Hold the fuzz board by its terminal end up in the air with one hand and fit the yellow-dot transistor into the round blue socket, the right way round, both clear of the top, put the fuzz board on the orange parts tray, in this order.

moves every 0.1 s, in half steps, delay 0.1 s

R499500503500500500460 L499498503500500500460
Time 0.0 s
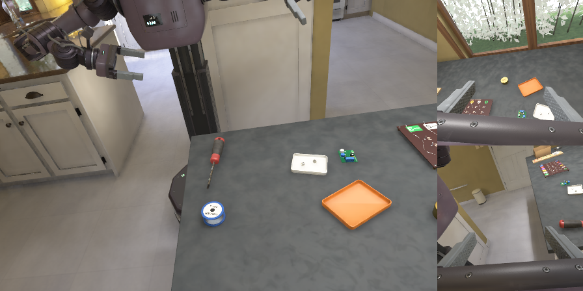C536 R426574470591537518509524403110e314556518 L552544425522544413406532492110e565519555

R506502485490498497460 L504526499503502503460
R517508456477494489460 L512570492509504507460
R526512436469490485500 L516596484514504510460
R528514429468490486500 L517604481515504512464
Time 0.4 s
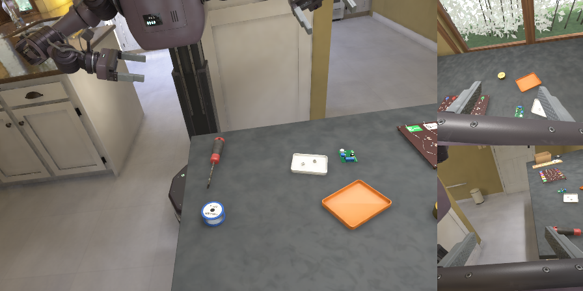C536 R428576463592534517513512402109e317559514 L554554424519549415404529495083e565519555

R527512431468492486460 L516604486515504514500
R524510436467492484460 L516602490515506512500
R523510439467490484460 L516600490515506512500
R523512437467490484468 L515600488513504512500e514524455
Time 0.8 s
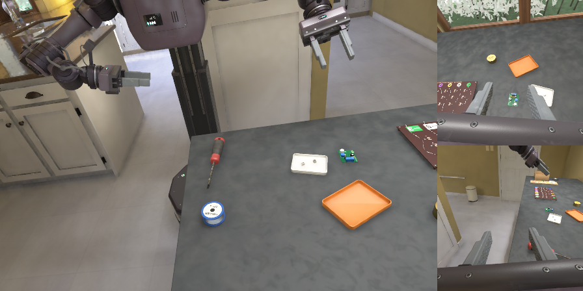C536 R434579448595527517521486403051e324564502 L558577420511560421402520502054e567519548

R524512435467492484500 L514600487513504512500
R526512434468492486500 L514598487515506512500
R524512435468492486500 L515600488515506512500
R524512436467492484500e540468444 L515600488515504512500
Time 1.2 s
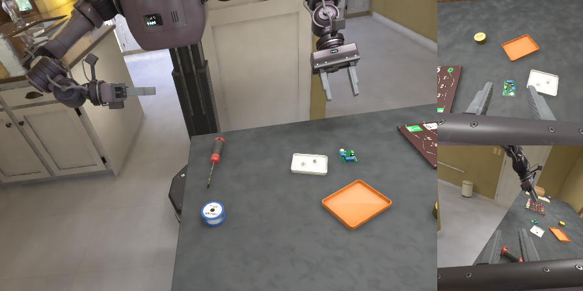C536 R440582433596520518525460412026e333565490 L562600416502569428401510507054e570524538

R524512436467492484500e535444441 L512594485514504510500
R522512435467492484500e540440444 L509590484511504509500
R520512436467492484500e553456446 L505578477508502506500
R521512438468492486500e570476450 L500562468503500503500
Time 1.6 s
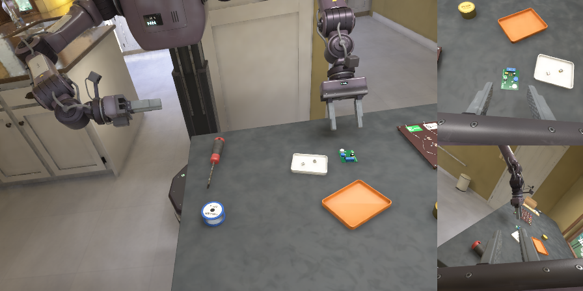C536 R446585418597513521524437427026e342555478 L565622412494576435401501510054e571532526

R523512437468492486500 L497538473
R525512438467490484500 L497514491
R517506458475494488500
R508502487488498496500
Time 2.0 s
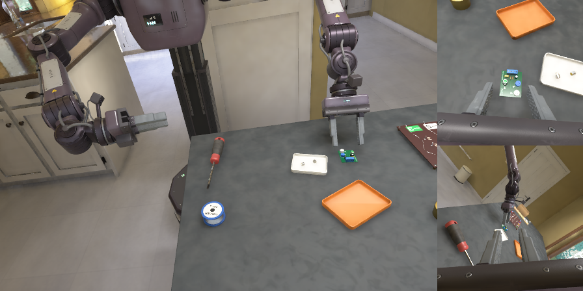C536 R451588403596508526521418446026e360552468 L564629407493577436401500510054e570538519

hold
hold
R497498503 L498498501
hold
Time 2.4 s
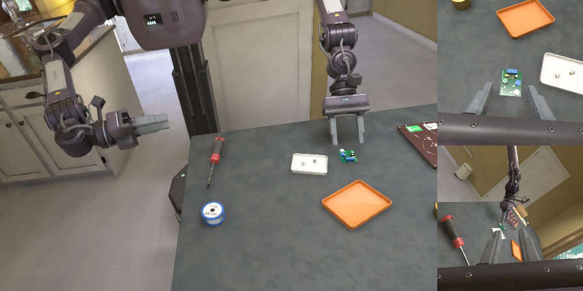C536 R451588402596508526521417449026e364552467 L564629408493576436401500510054e570538519

hold
R498498507
hold
hold
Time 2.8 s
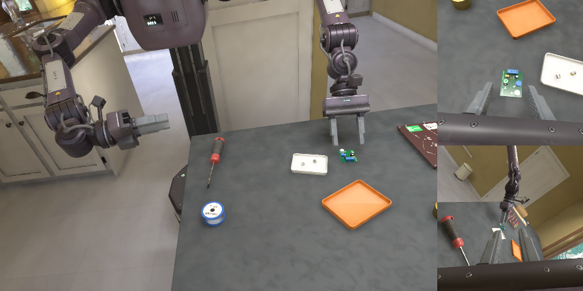C536 R451588403596508526521417448026e363552467 L565629407493576436401500510054e570538519

hold
R499498503
L497500499
L494508489502502499500
L491516480
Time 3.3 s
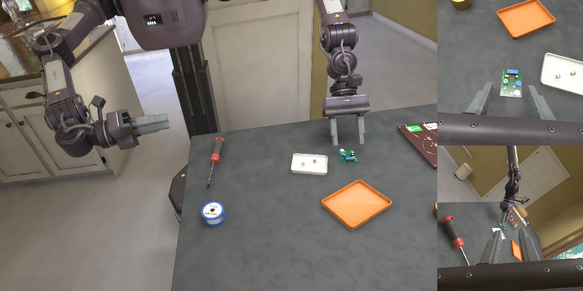C536 R451588402596508526520417448026e363552467 L564629407493576436401500510054e570538519

L491518480
L494516487
L498510494
R498496505 L497504499
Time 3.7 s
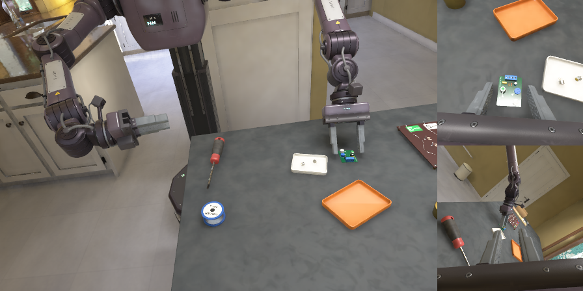C536 R451588402596508525520417448026e363552467 L563633403493577437401500511054e569542514

L498500501
hold
hold
L499498503500500500480
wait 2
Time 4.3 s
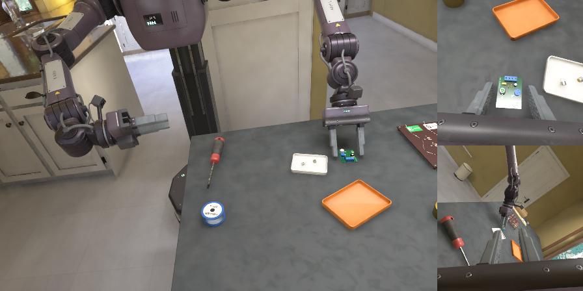C536 R451588402596508525520417448026e363552467 L563634402493577437401500511054e569543513

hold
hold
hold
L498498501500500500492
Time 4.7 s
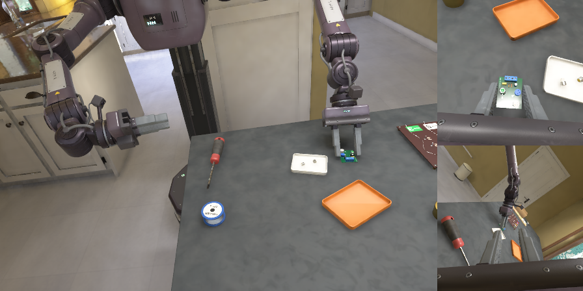C536 R451588403596508525520417448026e363552467 L563634402493577437401500511039e569543513

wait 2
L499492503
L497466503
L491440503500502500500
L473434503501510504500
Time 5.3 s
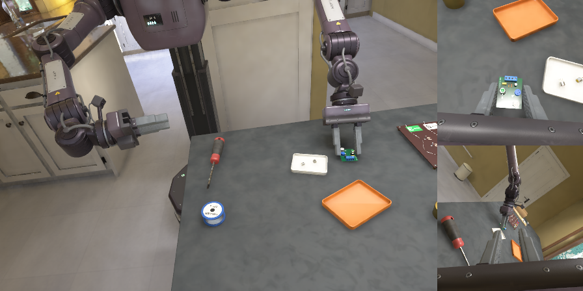C536 R452588402596508526521417448026e363552467 L563631402493577437401500511039e569542514

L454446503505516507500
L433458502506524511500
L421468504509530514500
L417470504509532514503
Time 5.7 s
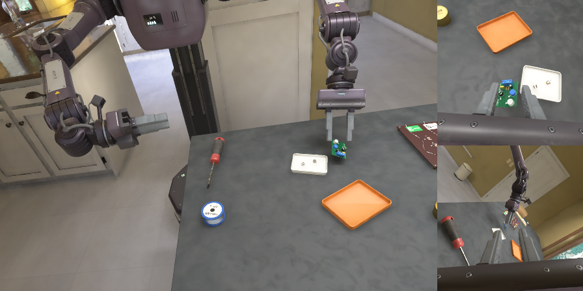C536 R451588403596508525520417448026e363552467 L554620403482578440403495523031e570539516

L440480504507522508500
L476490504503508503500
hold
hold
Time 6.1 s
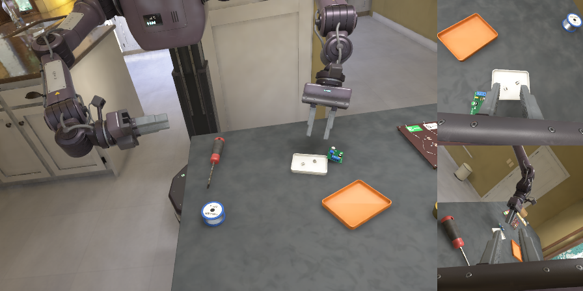C536 R451588402596508526520417448026e363552467 L542616403468579448408487537033e569540512

L520504514496502495520
L543512525490506491500
L551516531489506491500
L550514529490506491500
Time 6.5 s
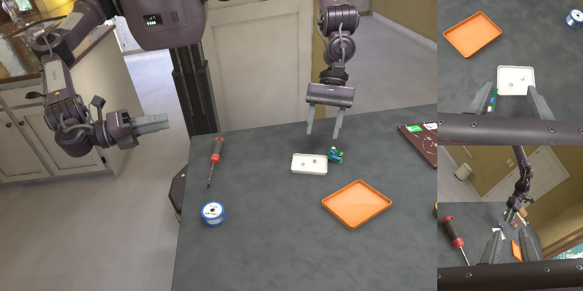C536 R451588402596508526520417448026e363552467 L547617405470579446408491539054e570538516

L542518524491506493500
L531524517494504494500
L514532504496502495500
L501534496
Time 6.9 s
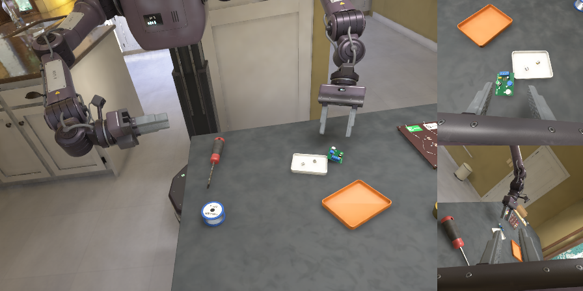C536 R451588403596508525520417448026e363552467 L556622410472577443410499543054e571536520

L496522495
hold
hold
hold
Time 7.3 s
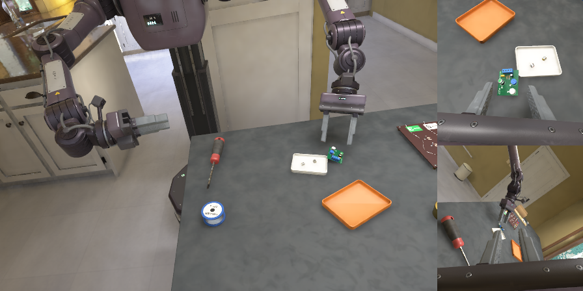C536 R451588402596508526520417448026e363552467 L557627409472577442410500544054e570538518

hold
hold
L497496503
hold
L497496503
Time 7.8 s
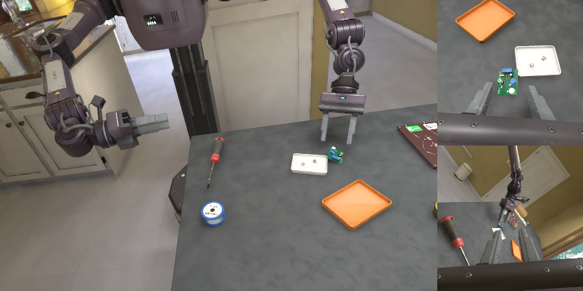C536 R451588402596508525520417448026e363552467 L557627409472577442410500544054e570538518

hold
hold
L497508492
L499520484498498501500
L497524480
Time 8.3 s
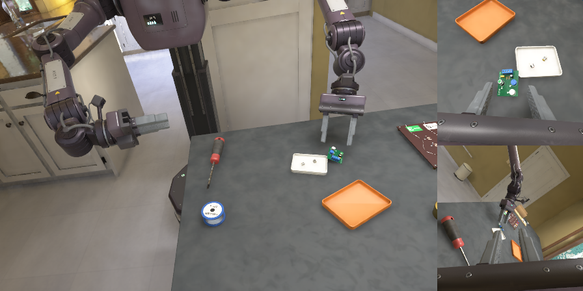C536 R451588403596508525520417448026e363552467 L556628408472577442410500543054e570539517

L498522482500498500500
L497514486500498500500
L499510492
L504504494
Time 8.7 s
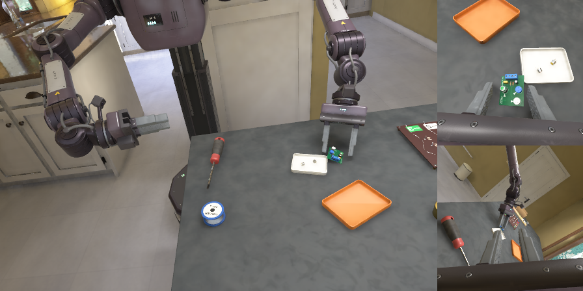C536 R451588402596508526521417448026e363552467 L556633404473576442409500542054e569543513

L505500496
L509498497
L509498497
hold
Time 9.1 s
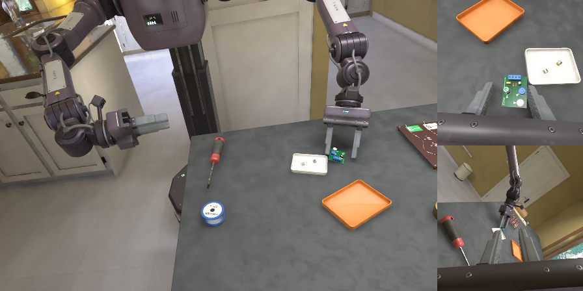C536 R451588402596508525520417448026e363552467 L558634402473576441409500542054e568544511

hold
hold
hold
L491498505
L487500506502502499479
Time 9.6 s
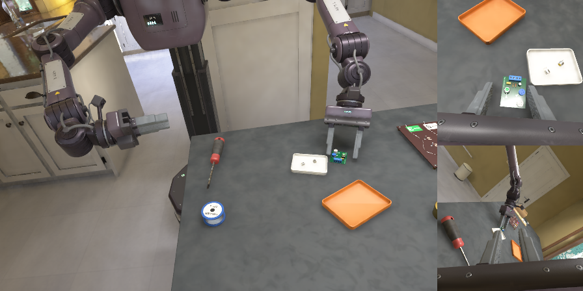C536 R451588402596508526520417448026e363552467 L559634402473576441409500542054e568544511

L491500505
L494498502
hold
hold
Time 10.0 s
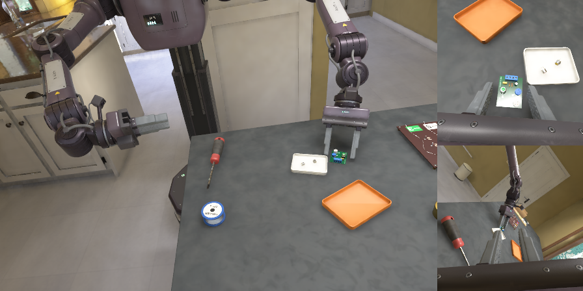C536 R451588402596508525520417448026e363552467 L557634403473577442410500543055e568544511

hold
hold
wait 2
L499498503499502498490
hold
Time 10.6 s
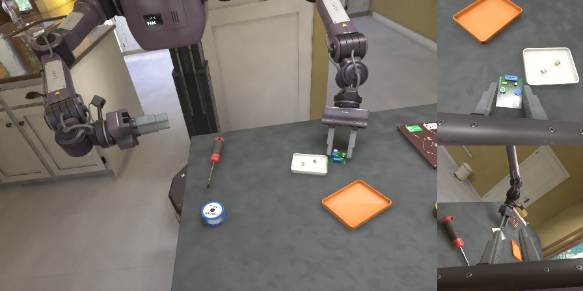C536 R451588402596508526520417448026e363552467 L557634403472577442410500543039e568544511

L499498503500500500500
hold
hold
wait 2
L497466503
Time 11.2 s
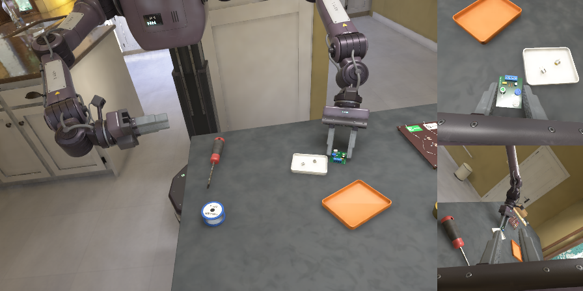C536 R451588402596508525520417448026e363552467 L557634403472577442410500543039e568544511

L491436503500502500500
L470430506503508503500
L445442506507514508500
L423452504511522513500
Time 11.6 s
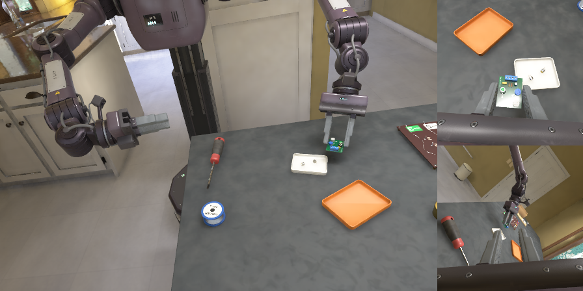C536 R451587403596508526520417448026e363552467 L553622403469577445412498547039e569541513

L406460505513528514500
L403464506513528514500
L401462507513528514500
L401460509513528514500
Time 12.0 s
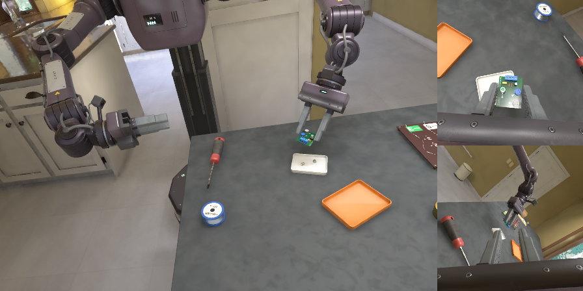C536 R451588402596508526520417448026e363552467 L533614404451578460423484562039e567542508

L402460511514530516500e473504435
L402462511516530516500
L403460508515528514500
L403460508513528514500
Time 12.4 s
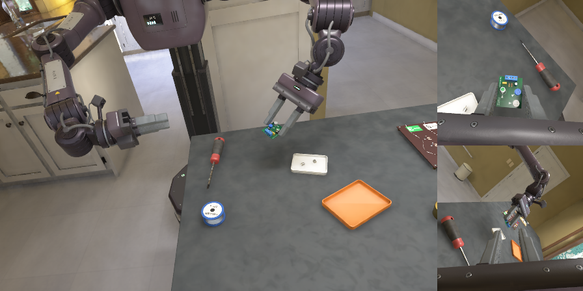C536 R451588403596508525520417448026e363552467 L512606406436574481441468575039e562543496

L404460510513528514500
L403460513513528514500e449476427
R502498506 L405460512513528514500e443460429
R516500509 L412460509512526515500e441454434
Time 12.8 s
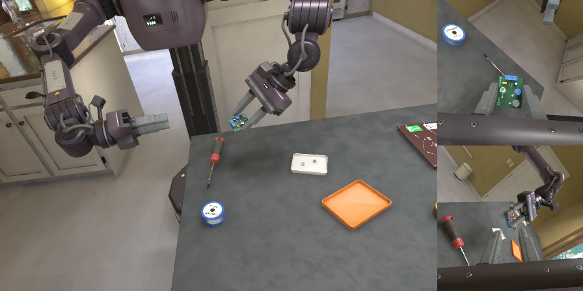C536 R451588402596508525520417448026e363552467 L491597407426567504463454581039e553541482

R532500514 L420464509511524513500e435454442
R542500517 L441470508508518510500e444464456
R544502517 L460478507506512506500e457474468
R541502515 L479488505
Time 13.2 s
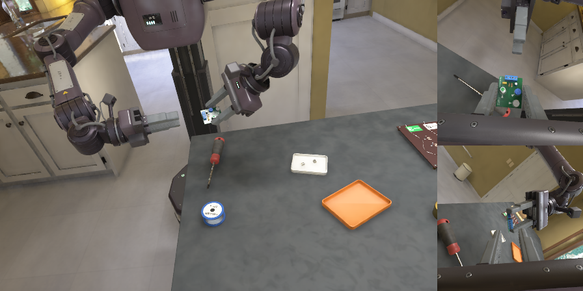C536 R459588404596508526520417448026e365553467 L476590408423560521480446582039e542532471

R539500514
R522496509
R506498506
hold
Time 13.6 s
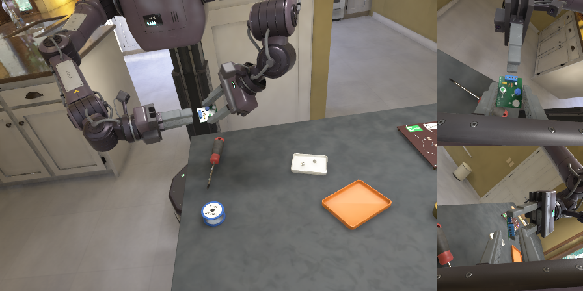C536 R466589406596508526521417448026e368554466 L475589408423559523482445581039e540530469

hold
hold
R498498505
L498500507
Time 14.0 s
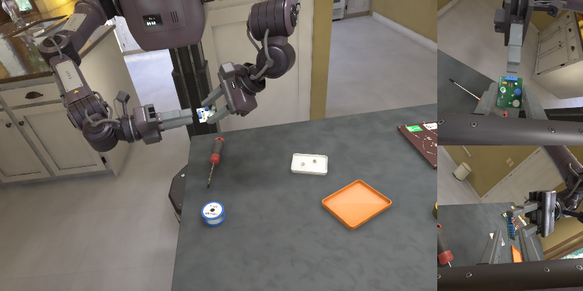C536 R466589406596508525520417448026e368554466 L475590408423559523482445581039e540530469

R496498506
hold
hold
hold
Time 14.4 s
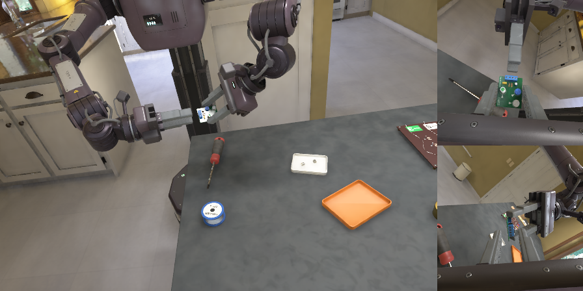C536 R466589407596508526521417448026e368554466 L475590409423559523482445581039e541530469

R510498505 L498498505
R522500507
R524502509500498500500
R520502510
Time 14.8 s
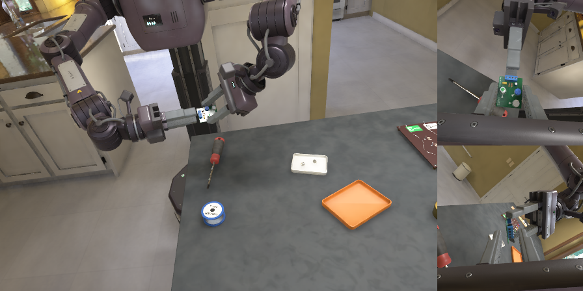C536 R469589407596508526521417448026e369554466 L475590409423559523482445581039e541530470

R518500509
R513498508
hold
hold
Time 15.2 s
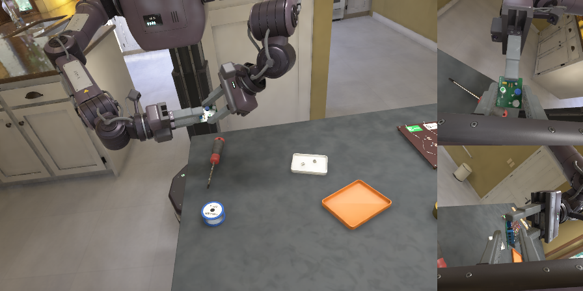C536 R473590408596508526521417449026e372555465 L475590409423559523482445581039e541530470

hold
R497498503500500500473
hold
R499498504
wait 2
